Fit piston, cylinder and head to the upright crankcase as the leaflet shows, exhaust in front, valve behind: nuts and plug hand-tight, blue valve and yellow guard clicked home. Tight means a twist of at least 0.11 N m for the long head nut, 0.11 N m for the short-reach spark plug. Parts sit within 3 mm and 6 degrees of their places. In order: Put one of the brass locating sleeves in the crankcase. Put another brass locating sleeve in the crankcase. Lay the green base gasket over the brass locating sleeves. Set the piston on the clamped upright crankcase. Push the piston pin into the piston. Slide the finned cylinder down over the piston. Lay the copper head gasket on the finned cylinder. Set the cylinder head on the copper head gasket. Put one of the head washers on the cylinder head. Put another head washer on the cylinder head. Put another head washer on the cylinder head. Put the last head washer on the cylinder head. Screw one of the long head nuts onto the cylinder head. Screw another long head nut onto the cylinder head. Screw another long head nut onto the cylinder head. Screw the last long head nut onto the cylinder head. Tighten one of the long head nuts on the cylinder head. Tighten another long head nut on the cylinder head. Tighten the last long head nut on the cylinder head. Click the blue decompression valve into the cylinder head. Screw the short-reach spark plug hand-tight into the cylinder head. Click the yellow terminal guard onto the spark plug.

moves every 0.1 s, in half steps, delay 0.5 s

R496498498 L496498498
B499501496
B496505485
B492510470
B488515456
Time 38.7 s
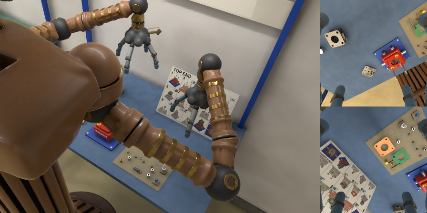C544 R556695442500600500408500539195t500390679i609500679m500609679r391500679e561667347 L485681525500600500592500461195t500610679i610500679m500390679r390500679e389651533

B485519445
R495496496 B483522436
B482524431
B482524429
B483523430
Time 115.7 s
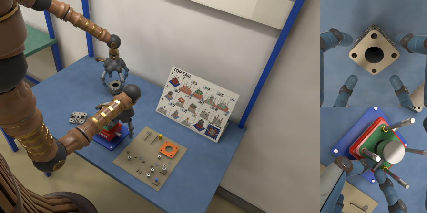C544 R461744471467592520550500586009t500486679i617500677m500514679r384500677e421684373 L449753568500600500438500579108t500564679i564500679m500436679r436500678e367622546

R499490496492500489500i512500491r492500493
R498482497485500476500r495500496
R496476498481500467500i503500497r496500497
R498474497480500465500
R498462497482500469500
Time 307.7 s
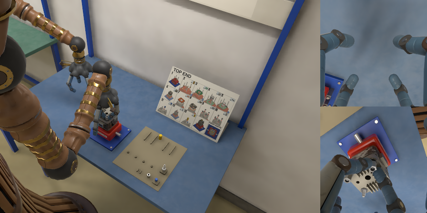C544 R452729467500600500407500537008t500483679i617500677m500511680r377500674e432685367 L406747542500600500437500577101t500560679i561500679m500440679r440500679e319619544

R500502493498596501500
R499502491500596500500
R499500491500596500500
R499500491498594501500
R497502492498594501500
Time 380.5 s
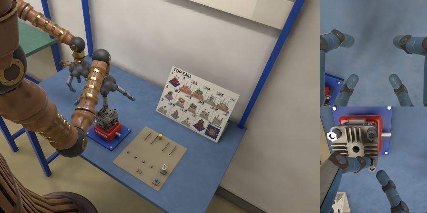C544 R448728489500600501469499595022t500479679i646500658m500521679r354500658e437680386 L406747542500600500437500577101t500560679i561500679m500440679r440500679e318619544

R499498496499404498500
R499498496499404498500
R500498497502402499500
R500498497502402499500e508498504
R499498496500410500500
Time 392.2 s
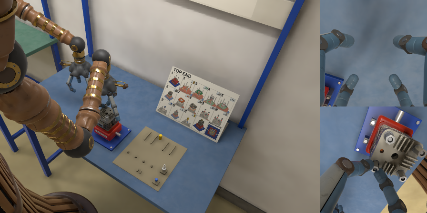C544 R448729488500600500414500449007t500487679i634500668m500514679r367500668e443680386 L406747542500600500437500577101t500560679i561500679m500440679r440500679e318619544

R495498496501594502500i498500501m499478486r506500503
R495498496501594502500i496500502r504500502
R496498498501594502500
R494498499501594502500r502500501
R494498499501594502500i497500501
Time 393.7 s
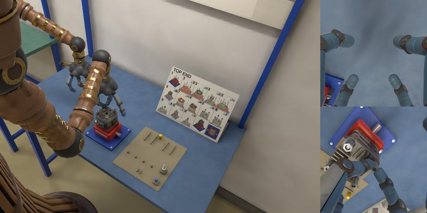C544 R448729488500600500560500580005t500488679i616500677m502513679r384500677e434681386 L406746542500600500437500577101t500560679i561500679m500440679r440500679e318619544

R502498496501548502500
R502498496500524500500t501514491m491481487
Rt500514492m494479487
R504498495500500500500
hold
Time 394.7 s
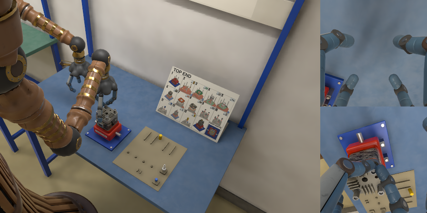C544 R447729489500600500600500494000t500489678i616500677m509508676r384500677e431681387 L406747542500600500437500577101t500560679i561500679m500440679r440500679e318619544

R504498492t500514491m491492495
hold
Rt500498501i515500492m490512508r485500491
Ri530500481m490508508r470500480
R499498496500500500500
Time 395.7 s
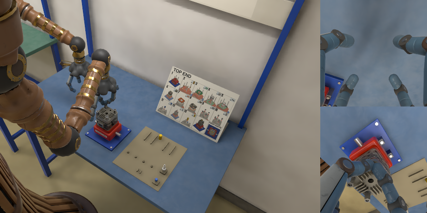C544 R447728489500600501593501464000t500488679i630500670m509499672r371500670e431681387 L406747542500600500437500577101t500560679i561500679m500440679r440500679e319619544

Rt500496498i503500498m496513503r496500497
R501502494t500489500i505500495m496521506r493500494
Rt500489501i504500496m496521507
Ri504500496m494523509r498500498
Rm493520508r496500496
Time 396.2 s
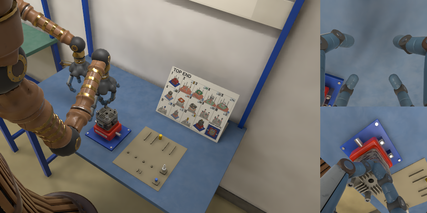C544 R447728489500600501593501464000t500490679i640500662m509499673r361500663e431681387 L406747542500600500437500577101t500560679i561500679m500440679r440500679e319619544

Ri505500496m492514505r497500497
Ri505500496m494501501r495500496
Rm497495499
Ri501500499r496500496
Ri501500499r499500499
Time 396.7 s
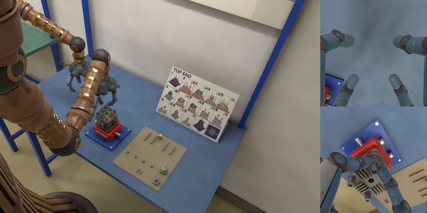C544 R447729489500600501593501464023t500478679i642500661m506521678r358500661e431681387 L406747542500600500437500577101t500560679i561500679m500440679r440500679e318619544

Rm501498499
R500494497
R504482495500494500500
R504472492499486498500
R503478493499476498500
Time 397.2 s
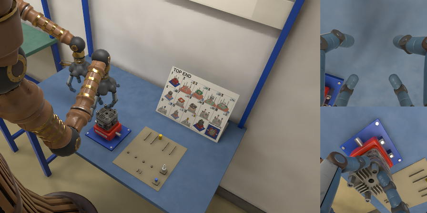C544 R447729489500600501593501464025t500478679i645500659m499523679r354500657e431681387 L406747542500600500437500577101t500560679i561500679m500440679r440500679e318619544

R501488494500468500500
R501490494500464500500
R501490494500462500500
R501490494500462500500
R501490494500464500500
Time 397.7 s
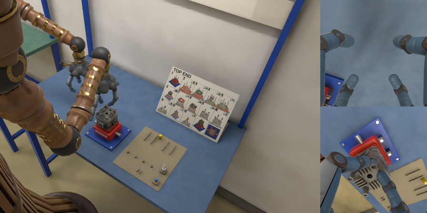C544 R448725488500600500596500471024t500478679i645500659m500522679r354500657e431681388 L406747542500600500437500577101t500560679i561500679m500440679r440500679e318619544

R499490496500464500500
R499492496500466500500
R501494494500474500500
R501496494500484500500
R500496497500492500500
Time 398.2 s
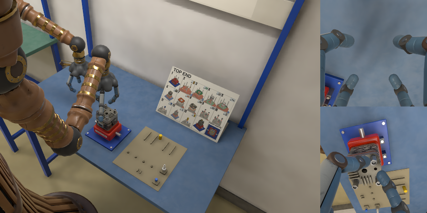C544 R448723487500600500600500506024t500478679i645500659m500522679r354500657e432680387 L406747542500600500437500577101t500560679i561500679m500440679r440500679e318619544

hold
hold
hold
Rt500495502i499500500m500506502r502500502
Rt500472508i490500507m500528508r511500509
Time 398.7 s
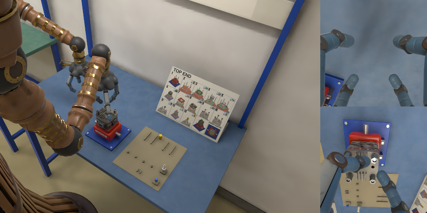C544 R448721487500600500596500530024t500478679i645500659m500522679r354500657e433680387 L406747542500600500437500577101t500560679i561500679m500440679r440500679e318619544

Rt500442508i478500514m500560507r524500516
Rt500426499i473500514m500574499r532500518
Rt500444493i477500510m500562492r526500513
Rt500466492i487500505
Rt500486495
Rt500494498
hold
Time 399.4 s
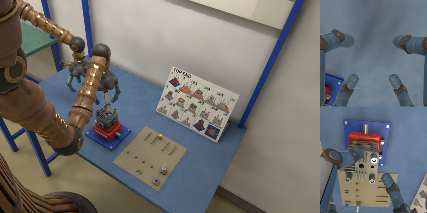C544 R448721487500600500595500531079t500449687i633500669m500548686r364500666e433680388 L406747542500600500437500577101t500560679i561500679m500440679r440500679e318619544

Rt500502500i499500500m500499500
Rt500513500i494500500m500493500r507500500
Rt500513500i488500500m500488500r512500500
Rt500511500i488500500m500488500r512500500
Rt500507500i489500500m500488500r511500500
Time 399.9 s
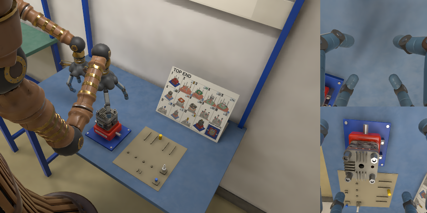C544 R448721487500600500595500531195t500389679i610500679m500609679r390500679e433680388 L406747542500600500437500577101t500560679i561500679m500440679r440500679e318619544

Rt500505500i489500500m500488500r511500500
Rt500504500i489500500m500488500r511500500
Rt500505500i489500500m500488500r511500500
Rt500507500i489500500m500488500r511500500
Rt500508500i489500500m500488500r512500500
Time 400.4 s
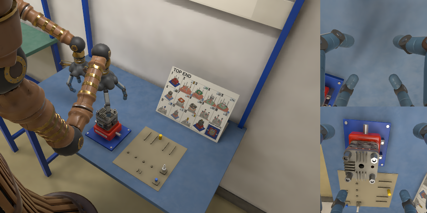C544 R448721487500600500595500531179t500401679i601500679m500600679r399500679e433680388 L406747542500600500437500577101t500560679i561500679m500440679r440500679e318619544

Rt500509500i489500500m500488500r512500500
Rt500509500i488500500m500488500r512500500
Rt500509500i488500500m500488500r512500500
Rt500509500i488500500m500488500r512500500
Rt500509500i488500500m500488500r512500500
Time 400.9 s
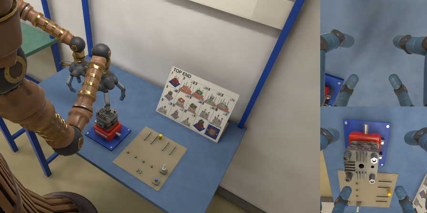C544 R448721487500600500595500531149t500411679i582500679m500580679r417500679e433680388 L406747542500600500437500577101t500560679i561500679m500440679r440500679e318619544

Rt500511500i488500500m500488500r512500500
Rt500512500i488500500m500488500r512500500
Rt500512500i487500500m500488500r513500500
Rt500512500i487500500m500488500r513500500
Rt500513500i487500500m500488500r513500500
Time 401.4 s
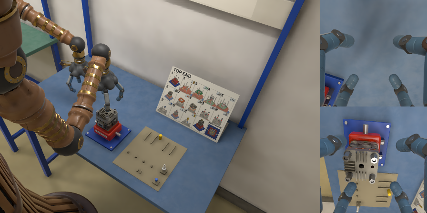C544 R448721487500600500595500531117t500425679i565500679m500562679r435500679e433680388 L406747542500600500437500577101t500560679i561500679m500440679r440500679e318619544

Rt500513500i487500500m500487500r513500500
Rt500513500i487500500m500487500r513500500
Rt500513500i487500500m500487500r513500500
Rt500513499i487500499m500488499r513500499
Rt500513499i493500499m500494499r507500499
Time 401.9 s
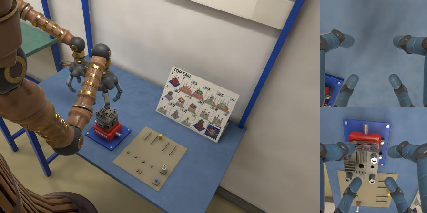C544 R448721487500600500595500531082t500443679i547500679m500545679r454500679e433680388 L406747542500600500437500577101t500560679i561500679m500440679r440500679e318619544

Rt500512499i494500499m500496499r506500499
Rt500506500i499500499r501500499
Rt500502499i491500497m500492497r508500497
Rt500501500i499500500m500499500r501500500
Ri499500500m500499500r501500500
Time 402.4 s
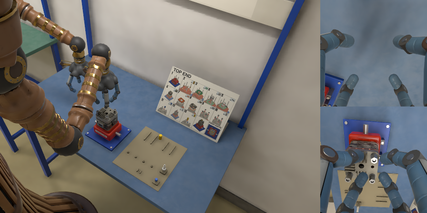C544 R448721487500600500595500531042t500464679i528500680m500526679r473500679e433680388 L406747542500600500437500577101t500560679i561500679m500440679r440500679e318619544

Rt500507497i494500496m500493496r507500496
Rt500501501i501500501m500502501r498500501
Rt500501500i499500500m500499500r501500500
Rt500504498i493500497m500494497r506500497
Rt500499500i502500501m500502501r498500501
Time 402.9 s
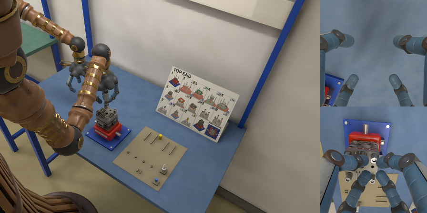C544 R448721487500600500595500531025t500474678i519500677m500519677r481500677e433680388 L406747542500600500437500577101t500560679i561500679m500440679r440500679e318619544

R499512496t500504499i495500498m500495498r505500498
R499532496t500498503i507500504m500507504r493500504
R499538496t500501500i499500500m500499500r502500500
R500530497t500498502i506500503m500506503r494500503
R499518498m500504501
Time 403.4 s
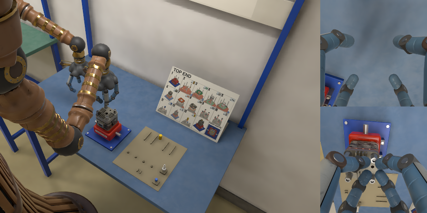C544 R448721487500600500595500531016t500480676i515500675m500515675r485500675e433680388 L406747542500600500437500577101t500560679i561500679m500440679r440500679e318619544

R499508496t500499501
hold
hold
hold
hold
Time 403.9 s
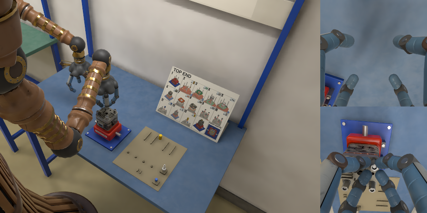C544 R448729487500600500595500531021t500479678i520500678m500519678r481500678e432681386 L406747542500600500437500577101t500560679i561500679m500440679r440500679e318619544

hold
hold
Rr502500499
hold
hold
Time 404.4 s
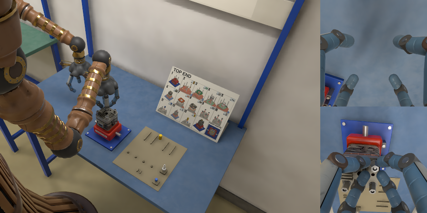C544 R448729487500600500595500531024t500479679i522500679m500522679r477500680e432681386 L406747542500600500437500577101t500560679i561500679m500440679r440500679e318619544

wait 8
R500500497
R499498498t500503500i496500499m500498500r504500499
Rt500505500i494500499m500496500r506500499
Rt500505500m500495500r501500499
Rt500500499i495500500m500495500
Ri495500500m500495500
Rt500499499i494500500m500495500
Ri493501499m500494500
Ri492501498m500494499r502500499
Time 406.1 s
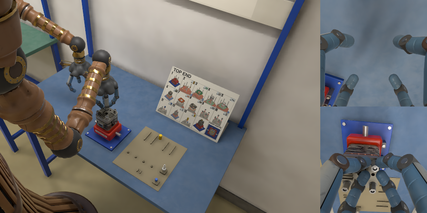C544 R448729487500600500595500531020t500480680i519500679m500520679r477500680e432681386 L406747542500600500437500577101t500560679i561500679m500440679r440500679e318619544

Ri491501498m500493499
R499500496m501492499
R499498496t500501500i496501498m501497499r501500500
Rt500504499i492501495m501494496r505500498
hold
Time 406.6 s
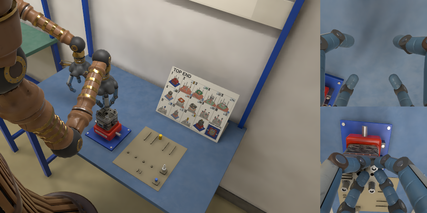C544 R448728487500600500595500531016t500479679i516499681m500515680r475500680e432681386 L406747542500600500437500577101t500560679i561500679m500440679r440500679e318619544

R499498496t500502499
hold
hold
hold
Ri492502496m502494497
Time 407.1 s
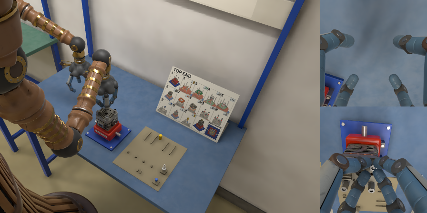C544 R448728488500600501595500531010t500482678i514499681m499512680r479500678e432681386 L406747542500600500437500577101t500560679i561500679m500440679r440500679e318619544

Ri496501499m501497499
Rt500499500i499500500m500499500r499500500
Ri500500499m500501499
Rt500498500i501500499m500501499r497500500
Rt500497500i501500499m500502499r497500500
Rt500497500i502500499m500503499r496500500
Rt500499500m500502500r499500500
Rt500501500r501500500
Rr503500500
Ri503501499m501504499r502500501
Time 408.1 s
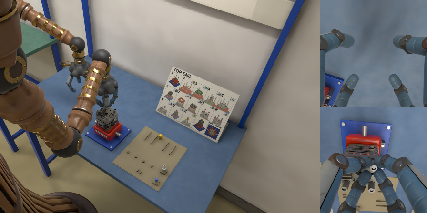C544 R448728487500600500595500531014t500481678i517498682m498515680r480500677e432681386 L406747542500600500437500577101t500560679i561500679m500440679r440500679e318619544

Rt500499501i504502499m501505499
Ri503502499r499500501
hold
R497502492m501501500r499500501
R495506486
R495506486
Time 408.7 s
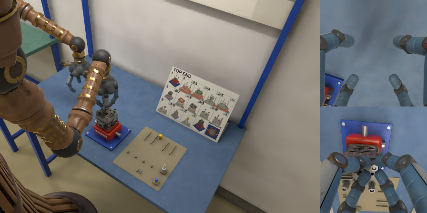C544 R448728487500600500595500531019t500480678i520498680m499519679r480500677e432681386 L406747542500600500437500577101t500560679i561500679m500440679r440500679e318619544

hold
Rt500500501i497500500m500498500r501500501
Rt500504501i494500500m500495500r504500501
Rr505500500
Rt500505500i493500499m500494500r506500500
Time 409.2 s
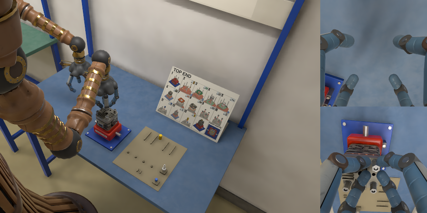C544 R448729487500600500595500531023t500479679i522500679m500522679r479500678e432681385 L406747542500600500437500577101t500560679i561500679m500440679r440500679e318619544

Rt500506499i492500498m500493499r502500498
Rt500502499i491501498m500493499r502500498
Rt500499500i491501498m500493499
Ri491501498m500492499
Ri490501497m501492498
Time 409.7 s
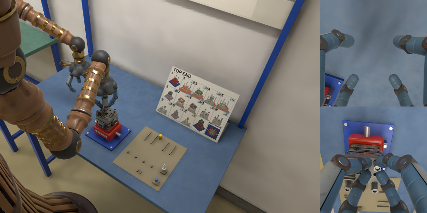C544 R447728486500600500595500531016t500483679i520499680m500519680r480500680e432681385 L406747542500600500437500577101t500560679i561500679m500440679r440500679e319619544

Ri496501498m501491498r502500499
Rt500505498i488501494m501490494r507500497
R497508490498502501500t500511494i480502488m501482488r515500492
R497508490498514501500t500515491i473501483m501475483r521500487
R499506491498530501500i473502483
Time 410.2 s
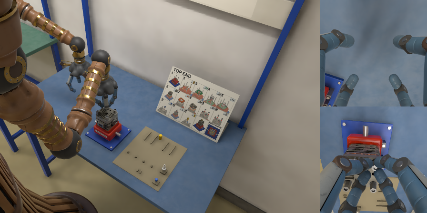C544 R448728487500600501595500531010t500484679i516499681m499514681r480500679e432681385 L406747542500600500437500577101t500560679i561500679m500440679r440500679e318619544

R499504491498536501500r514499491
R497504490497536500500
R499504491497534500500i473505483m500475484
R499504491498530501500i473507483m498475483r511499493
R499504491500526500500
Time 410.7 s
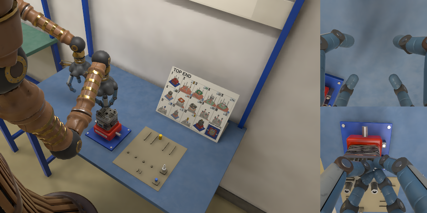C544 R448729487500600501597500523002t500490676i514497680m499512679r489501675e432681385 L406747542500600500437500577101t500560679i561500679m500440679r440500679e318619544

R500504493500524500500t500512493i472510483r510498494
R500504493498520501500
R503504493498516501500i472512482m503475484r508500495
Rm506477485r511500493
Rt500509495i478504488m504482490r508500495
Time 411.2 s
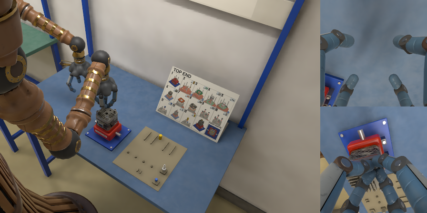C544 R448729486500600501600500493005t500489677i516494681m501513680r492501673e431681385 L406747542500600500437500577101t500560679i561500679m500440679r440500679e318619544

R503504490499502498500t500503498i492504497m502494497r503500498
Rt500500499i500501500m500501500r500499500
Rt500499500i501501500r499500500
Rt500499499i501502499m500502500r498500500
R501502494t500499499i502502499m500501499r498500499
